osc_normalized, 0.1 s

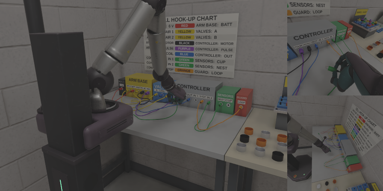R 530 -86 99, 31 37 -88, 62 -78 -11, 2, tips 17 34 106, 18 57 109, 7 45 62, -10 43 56, -22 42 51. Base. Camera -543 -619 509, 79 54 -29, 56 -83 -4

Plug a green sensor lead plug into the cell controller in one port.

[0.125, -0.031, -0.039, 0.002, 0.006, -0.164, 1.00, 0.000, 0.000, 0.000, 0.000, 0.000, 0.000, 0.000, 0.000, 0.000, 0.000, 0.000, 0.000, 0.000, 0.000, 0.000, 0.000, 0.000, 0.000]
